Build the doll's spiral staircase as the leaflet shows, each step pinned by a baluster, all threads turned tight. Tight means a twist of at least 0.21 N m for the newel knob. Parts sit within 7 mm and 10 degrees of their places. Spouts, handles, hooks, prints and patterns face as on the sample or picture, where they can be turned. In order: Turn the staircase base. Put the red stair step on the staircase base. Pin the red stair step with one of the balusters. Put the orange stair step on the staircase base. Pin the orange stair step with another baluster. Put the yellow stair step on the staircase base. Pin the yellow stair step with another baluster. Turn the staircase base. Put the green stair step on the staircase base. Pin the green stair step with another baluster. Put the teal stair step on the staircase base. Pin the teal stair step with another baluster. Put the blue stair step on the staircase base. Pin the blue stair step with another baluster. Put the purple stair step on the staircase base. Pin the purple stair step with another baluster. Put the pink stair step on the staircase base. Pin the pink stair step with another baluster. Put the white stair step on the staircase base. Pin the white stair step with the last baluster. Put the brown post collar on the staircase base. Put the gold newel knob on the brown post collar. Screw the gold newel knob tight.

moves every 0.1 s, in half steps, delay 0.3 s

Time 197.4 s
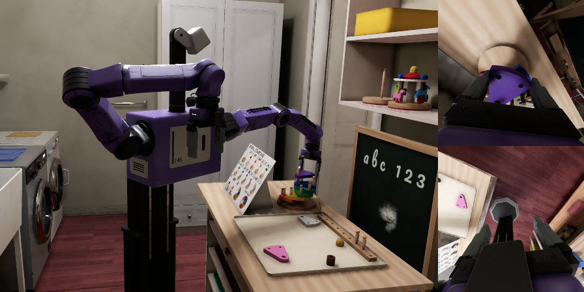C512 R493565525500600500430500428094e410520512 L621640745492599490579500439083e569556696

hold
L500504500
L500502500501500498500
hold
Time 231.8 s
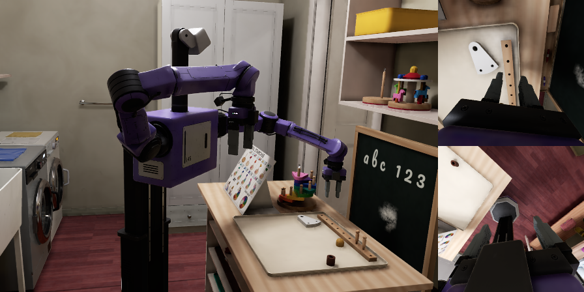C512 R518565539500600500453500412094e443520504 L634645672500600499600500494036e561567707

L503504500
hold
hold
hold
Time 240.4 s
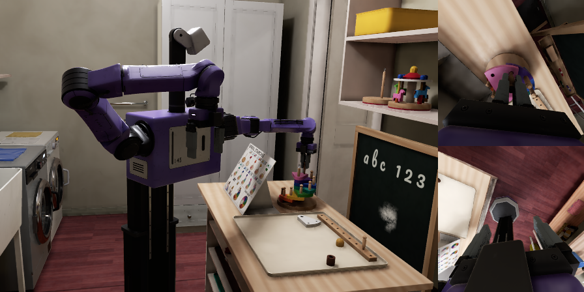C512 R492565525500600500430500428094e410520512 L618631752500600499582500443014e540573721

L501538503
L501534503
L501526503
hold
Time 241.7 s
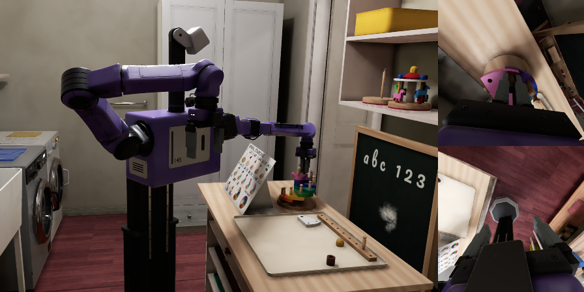C512 R492565525500600500430500428094e410520512 L617638752500600499582500443014e541575720

hold
hold
L500494500
L500480500
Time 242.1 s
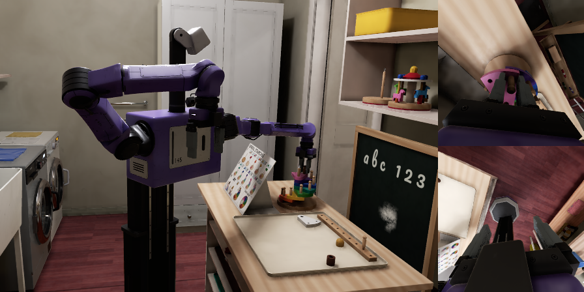C512 R492565525500600500430500428094e410520512 L617638752499600499582500443026e541575720

L500460500500502500500
L501434494499514502500
L502418481497530503500
L511428452496552505500
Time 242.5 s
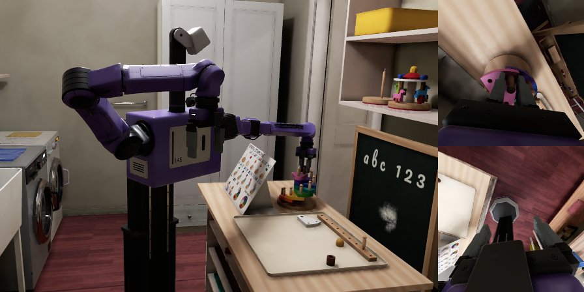C512 R492565525500600500430500428094e410520512 L618637752499600499582500443026e541575720

L519454421496568505500
L526492391497574507500
L530524373497574507500
L528548368497570507500
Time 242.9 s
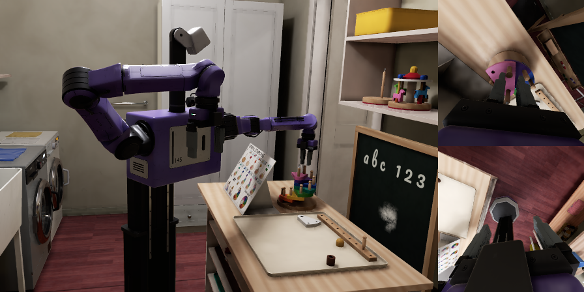C512 R492565525500600500430500428094e410520512 L618625749498600497573500432026e541572721

L522558365497566507500
L514564365497564505500e525512485
L503566365497564505500
L491566366497564505500
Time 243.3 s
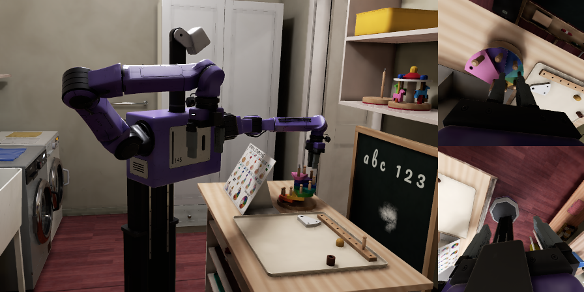C512 R492565525500600500430500428094e410520512 L623627729493600498537501407026e543572719

L479566369499564506500
L465566370499564506500
L456566372499564506500
L449568375499564506500
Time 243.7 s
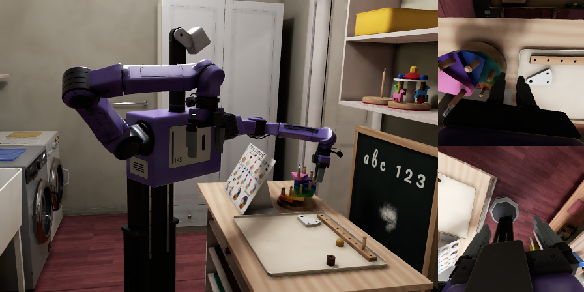C512 R492565525500600500430500428094e410520512 L624638706489599501499501400026e548573717

L448568384501562507540
L453570397502558505540
L461568416502552505540
L473558444501542503536
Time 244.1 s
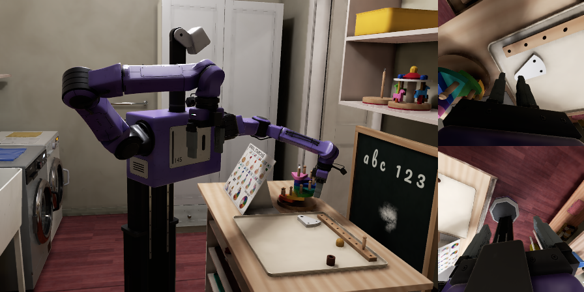C512 R492565525500600500430500428094e410520512 L618649684486599506461501408026e552573714

L485546466501530503500
L493528486500516500500
hold
hold
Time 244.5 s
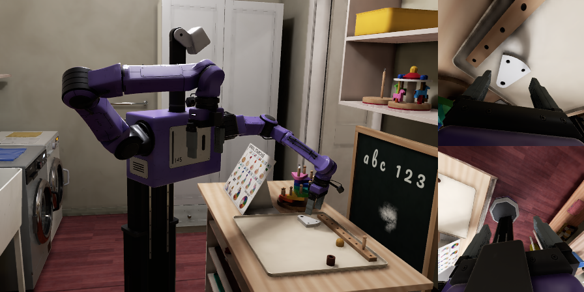C512 R492565525500600500430500428094e410520512 L610661668486598513434500425094e559571709

hold
hold
L500512500
L499526502
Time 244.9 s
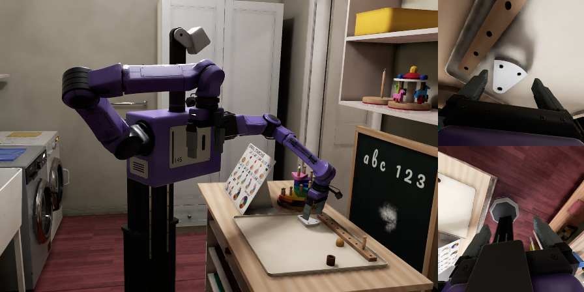C512 R492565525500600500430500428094e410520512 L610664667487598514428500430094e561570707

L500540504
L501542503
L500540500
L500532500
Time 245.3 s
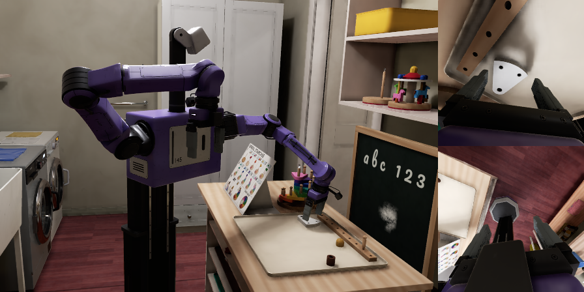C512 R492565525500600500430500428094e410520512 L610666667487598514429500430094e562570706

L500520500
hold
hold
hold
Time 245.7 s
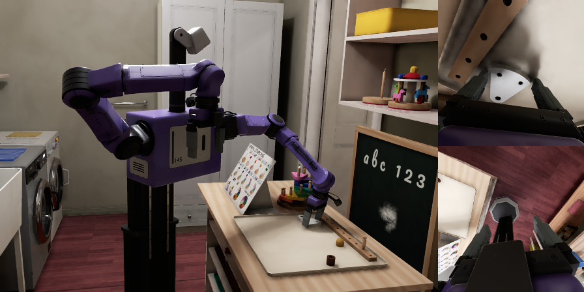C512 R492565525500600500430500428094e410520512 L610673667487598514429500430094e565569702

L500500500500500500460
L500500500500500500460
L500500500500500500460
L498500499500500500490
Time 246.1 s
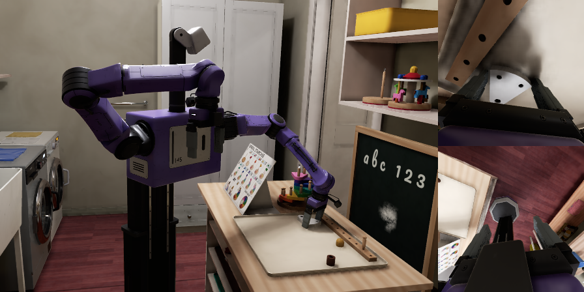C512 R492565525500600500430500428094e410520512 L610674667487598514429500430094e566569702

L498500499500500500490
L500500500500500500490
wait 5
L498484499500490500500
L497464501500476500500
L497436503500458500500
L497414507500442500500
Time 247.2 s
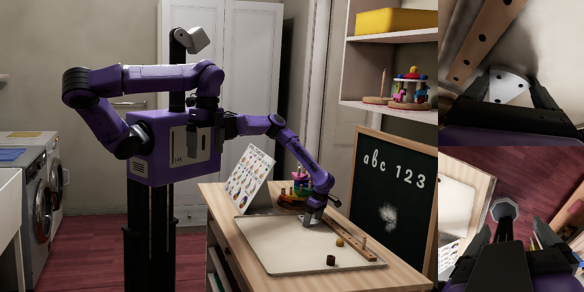C512 R492565525500600500430500428094e410520512 L610674667487598514429500430083e566569702

L496398514500426500500
L495390524500418500500
L494392537500412500500
L493398548500412500500
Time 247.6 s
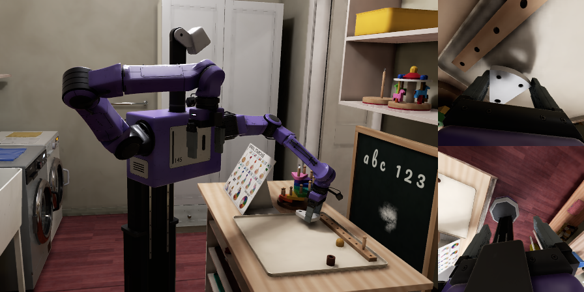C512 R492565525500600500430500428094e410520512 L609665667485598510445500417083e560570707

L491408562500410500500
L491418577501410503500
L490430594501410503500
L491440606501412503500
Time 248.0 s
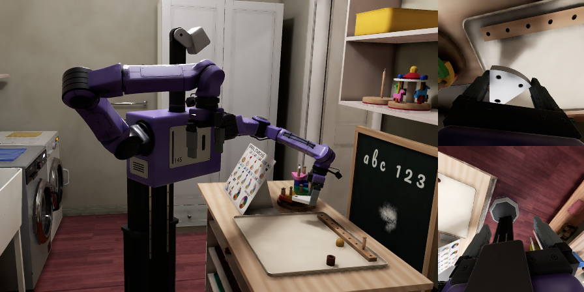C512 R492565525500600500430500428094e410520512 L609647673483598501492500400083e549574716

L489448616500414500500
L489452620500414500500
L488454622500414500500
L490454623502414501500
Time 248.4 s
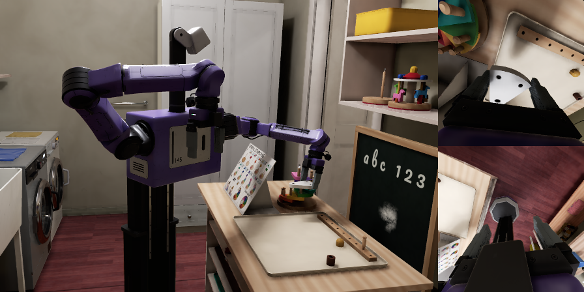C512 R492565525500600500430500428094e410520512 L607634687484598492544500410083e538574722

L490454623502414501500
L491454624502414501500
L490454623502414501500e468478507
L490456623502416501500e478478505
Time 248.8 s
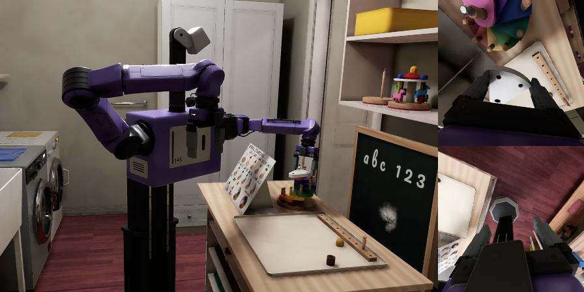C512 R492565525500600500430500428094e410520512 L605626708490598485583499444083e527572726

L490460621503414499500e485482504
L490466617503414499500
L493480602503420499500
L495494583500428500500
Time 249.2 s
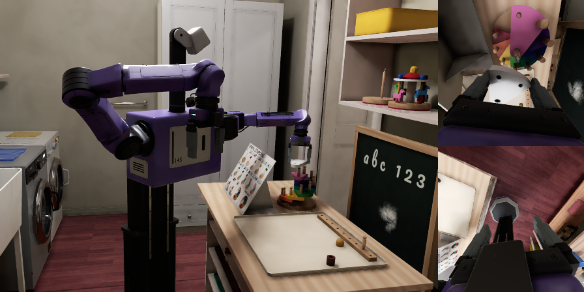C512 R492565525500600500430500428094e410520512 L604618730498598482600500493083e522568727

L496508556500444500500
L498516532500460500500
hold
L500506504502492501500
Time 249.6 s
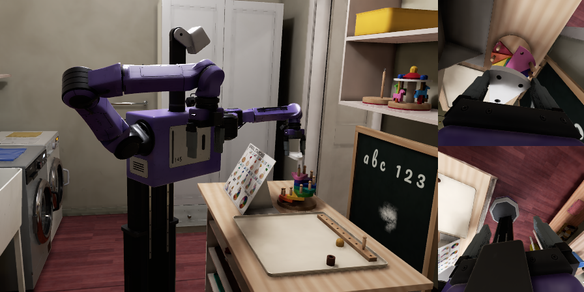C512 R492565525500600500430500428094e410519512 L602614748507599484591500541083e520565727

hold
hold
hold
L498518499498498499500
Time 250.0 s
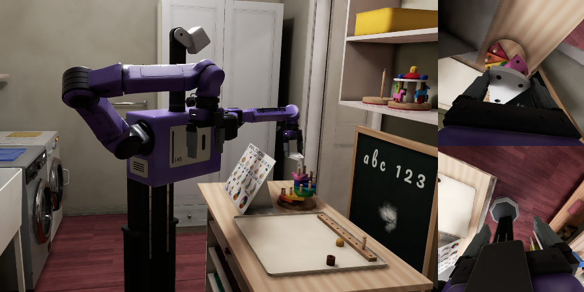C512 R492565525500600500430500428094e410519512 L602616752509599486583500556083e520564727

L496534498
L496544500
L497540501
L498534499
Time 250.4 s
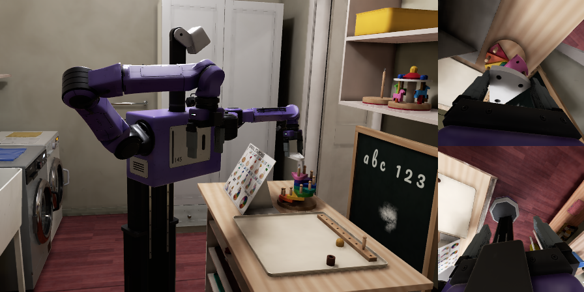C512 R492565525500600500430500428094e410519512 L602616752509599486583500556083e520564727

L498528499e500518500
L498518499
hold
hold
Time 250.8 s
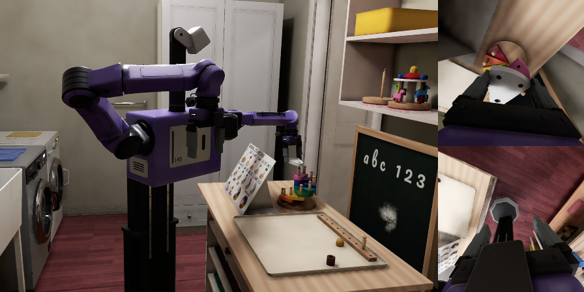C512 R492565525500600500430500428094e410519512 L602624752510598486582500557083e519567727

L500500500
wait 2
L501500498
L503500499
L503504499
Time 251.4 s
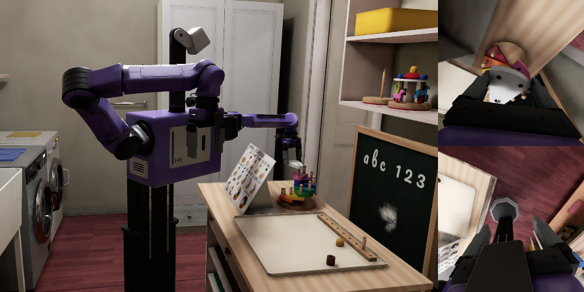C512 R492565525500600500430500428094e410520512 L602626752510599486582500557083e519569727

L503506499
L500510500
L500510500
hold
hold
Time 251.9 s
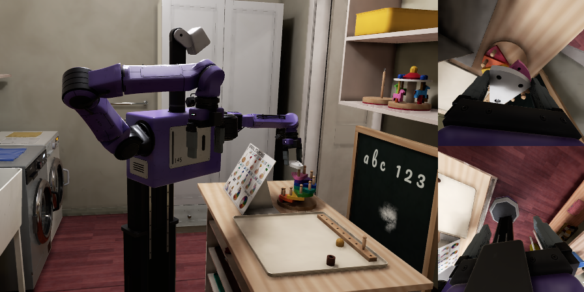C512 R492565525500600500430500428094e410520512 L602627752509599486582500557083e520569727

hold
L500514500502500501500
L500528500
L500540500
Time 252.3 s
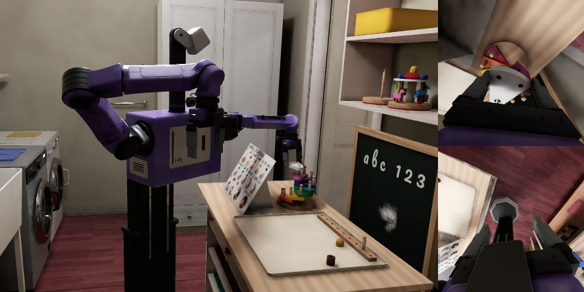C512 R492565525500600500430500428094e410520512 L602628752510599486582500557083e520570727

L500542500
L500538500502500501500
L500528500
L500516500
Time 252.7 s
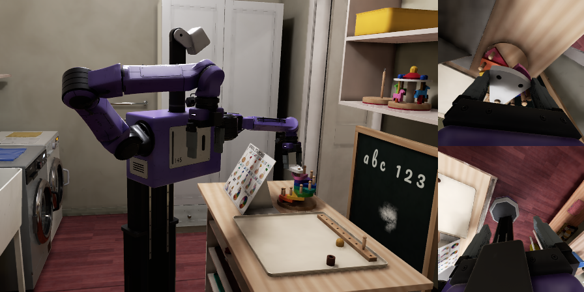C512 R492565525500600500430500428094e410520512 L602633752509599486582500557083e520571727

hold
hold
L500502500
hold
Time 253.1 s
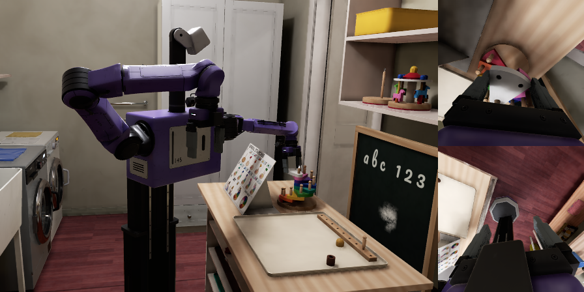C512 R492565525500600500430500428094e410520512 L602637752509599486582500557083e521572727

hold
L500502500502500501512
hold
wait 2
L500488500
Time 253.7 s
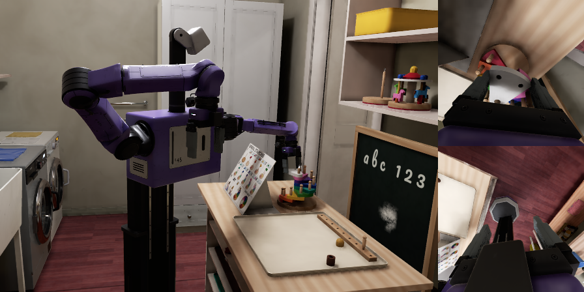C512 R492565525500600500430500428094e410520512 L602638752509599486582500557083e521572727

L500468500
L502444486e492480503
L509424462502498501500e488472503
L521424426504498502500e492464503
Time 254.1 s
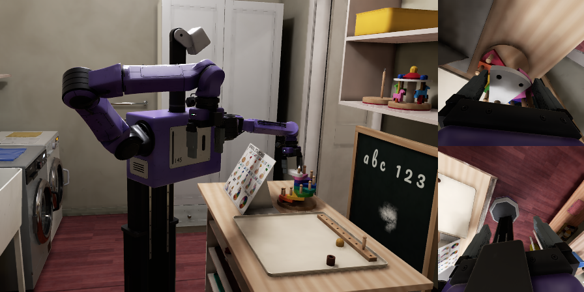C512 R492565525500600500430500428094e410520512 L602638752509599487582500557094e521572727

L531444389505496503500e502466501
L540474360505496503500e514474498
L544498346
L544516346503498503500
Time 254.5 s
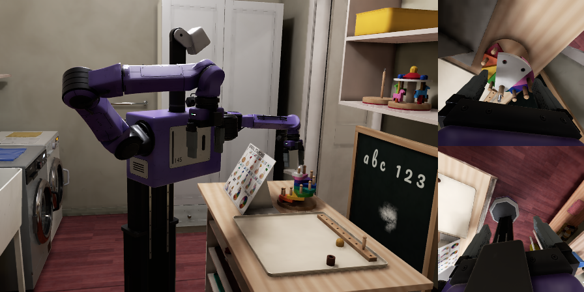C512 R492565525500600500430500428094e410520512 L603626747509599488582500558094e519568727

L542524346503498503500
L542530346503498503500
L542530346504498502500
L543530344504498502500
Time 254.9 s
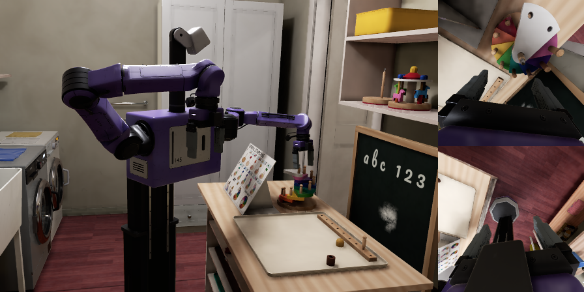C512 R492565525500600500430500428094e410520512 L611624722508599492581499559094e523564727

L542530346504498502500
L542530346504498502460
L542530346502498501460
L542530346502498501460
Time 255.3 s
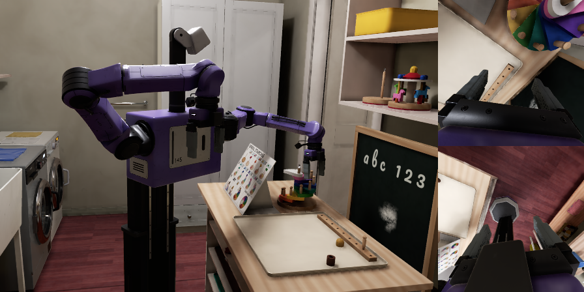C512 R492565525500600500430500428094e410520512 L618629696506600494580499560094e536562723

L542530346504498502482
L542530347504498502500
L544528346504498502500
L544528346504498502500
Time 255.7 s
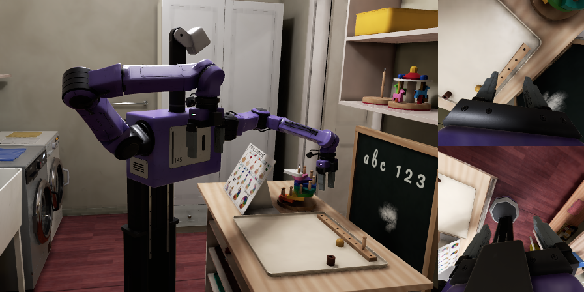C512 R492565525500600500430500428094e410520512 L626634669504600496579499561054e553564714

L544530346504498502500
L543532348504496502500
L543536348
L542538356502496501500
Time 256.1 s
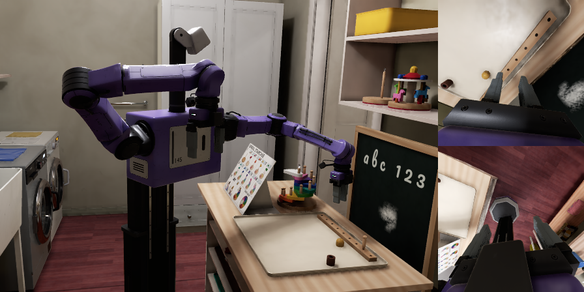C512 R492565525500600500430500428094e410520512 L633640642502600499578499562036e569568697

L538542370503498499500e526534349
L529544399503498499500
L520542432503500499500
L511532466
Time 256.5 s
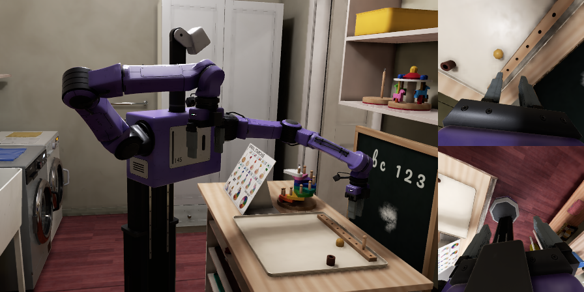C512 R492565525500600500430500428094e410520512 L640646616501600501577499564036e580571671

L508516488500500500500
L503506499
hold
hold
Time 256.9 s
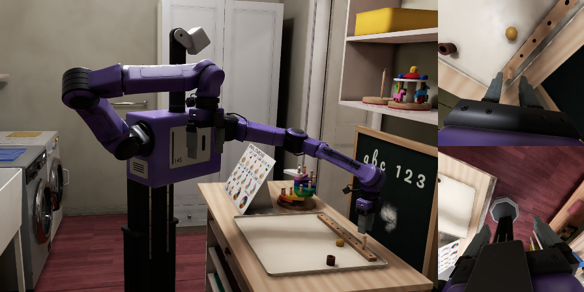C512 R492565525500600500430500428094e410520512 L644653602500600503577498564036e581577652

hold
hold
hold
hold
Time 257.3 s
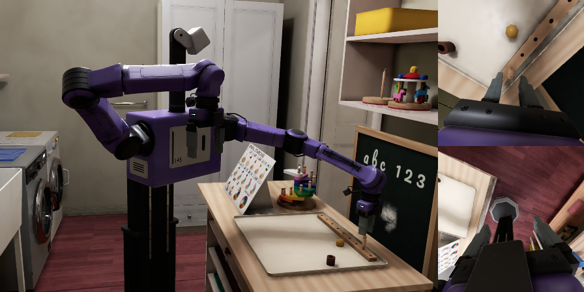C512 R492565525500600500430500428094e410520512 L644654601500600503576498564036e581577650

L501498503
hold
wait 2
L501516503
L501532503
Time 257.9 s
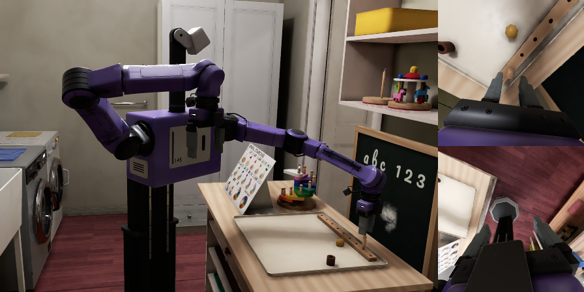C512 R492565525500600500430500428094e410520512 L645654602500600503576498564036e581577651

L501548503
L500550500
L502548501
L500544500
L500528500
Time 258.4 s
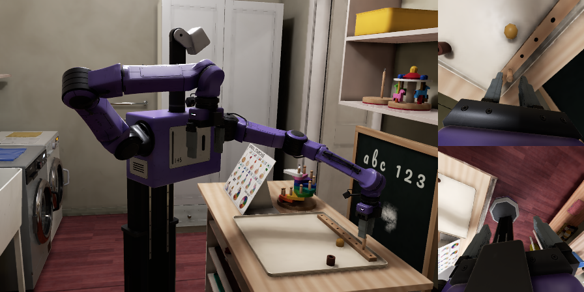C512 R492565525500600500430500428094e410520512 L645658602500600503576498564036e581579649

hold
L500502500
hold
L500500500501500498464
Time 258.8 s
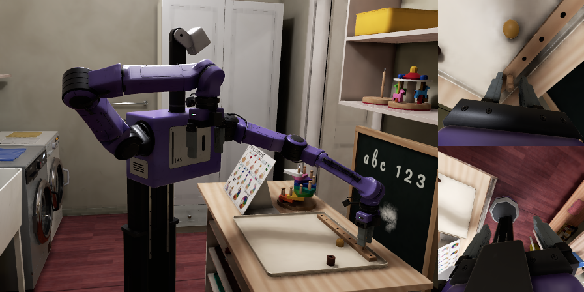C512 R492565525500600500430500428094e410520512 L645666602500600503576498564036e579583645

hold
hold
hold
hold
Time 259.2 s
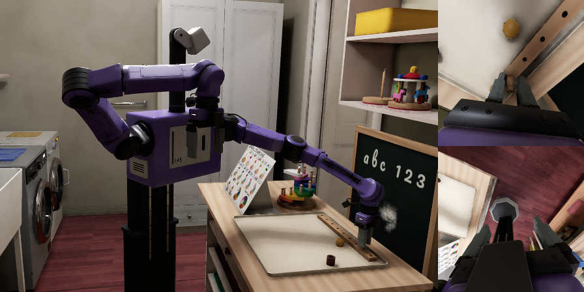C512 R492565525500600500430500428094e410520512 L645666602500600503576498564015e579583645

hold
L502478501
L501456507
L499432537500506500500e511466576
L495426577500510500500
L492426617499516502500
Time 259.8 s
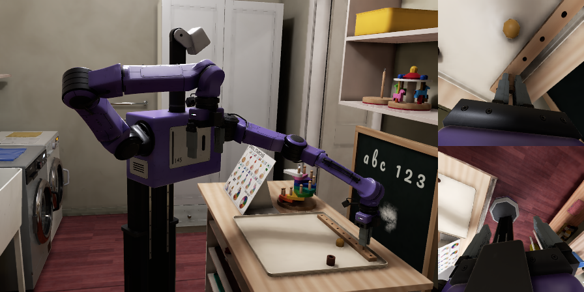C512 R492565525500600500430500428094e410520512 L645665602501600503577498564014e579583645

L491432643499518502500
L490440656499518502500
L488446660499518502500
L487450661499518502500
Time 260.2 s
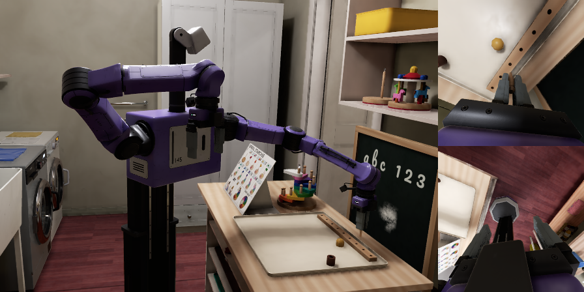C512 R492565525500600500430500428094e410520512 L644653615501600503580497559014e581576662

L486452663499518502500
L484452664502518501500
L480452663502518501500
L475452660502518501500
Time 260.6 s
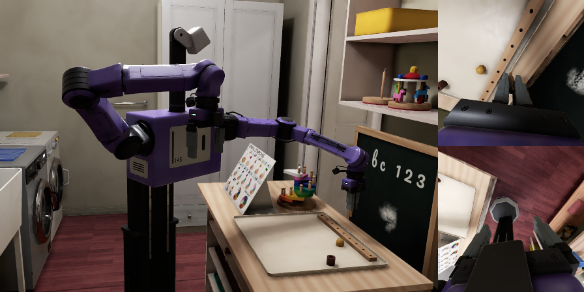C512 R492565525500600500430500428094e410520512 L643643642501600502586498550014e576570685

L468452659499516502500
L463452657499516502500
Re500502500 L457452656499516502500e423484566
L451452654500518500500
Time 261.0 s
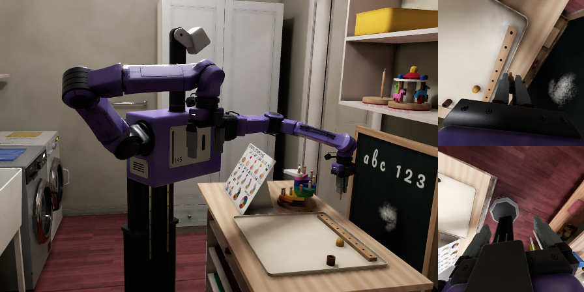C512 R492565525500600500430500428094e410520512 L639635670502600502591498541014e565566703

L447452654502518501500
L444450650500518500500
L439452648500518500500
L434454648500516500500
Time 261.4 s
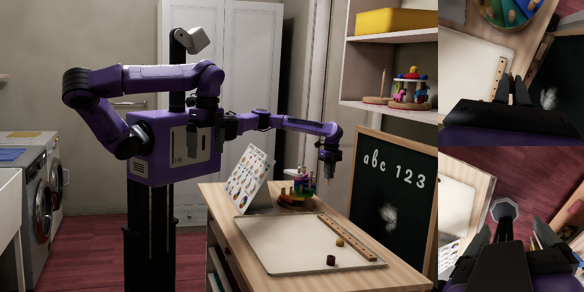C512 R492565525500600500430500428094e410520512 L632626697502600501595498531014e551564715

L432460647500518500500
L431466649501518503500
L430478646499520502500
L436504634502520501500
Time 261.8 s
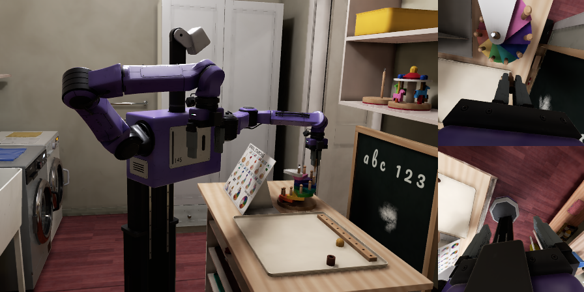C512 R492565525500600500430500428094e410520512 L621618723502600501598498521014e537563723

L446528614500520500500
L465544576502516501500
L481546542500510500500e493526501
L493532515502506501500e500520500
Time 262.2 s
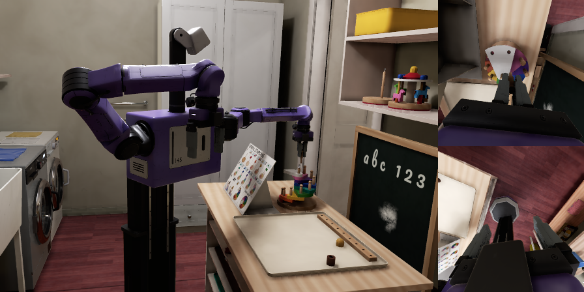C512 R492565525500600500430500428094e410520512 L610616748502600500600498509014e528563726

L499516502
hold
hold
hold
